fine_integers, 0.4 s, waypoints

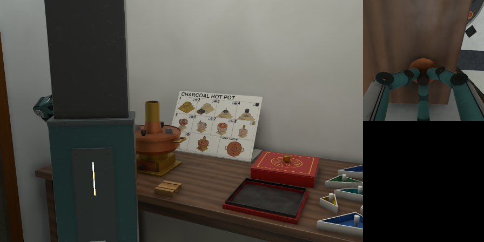R 301 186 37, 0 0 -100, -51 86 0, 16, tips 0 -17 152, 14 8 152, -14 8 152. Base. Camera -1178 -171 542, 97 -8 -23, -8 -100 0
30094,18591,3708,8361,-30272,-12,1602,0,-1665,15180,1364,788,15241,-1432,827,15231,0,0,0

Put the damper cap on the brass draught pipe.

31329,14325,9872,7986,-30385,-27,82,0,-464,14630,-236,-163,14311,168,-123,14281,-12,0,-2
